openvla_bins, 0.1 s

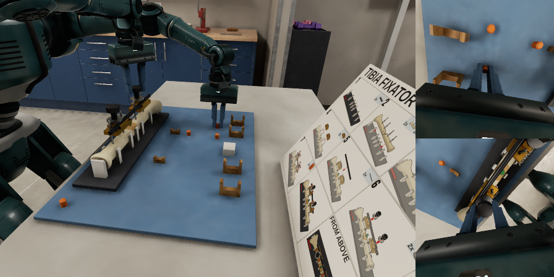R -204 -143 753, -2 88 47, -76 29 -57, 30. L 32 -48 849, -3 93 38, -99 -8 12, 11. Base. Camera 1225, 2 -88 -47

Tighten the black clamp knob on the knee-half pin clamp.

128 128 128 127 165 148 0 128 128 128 128 128 128 0 128 128 128
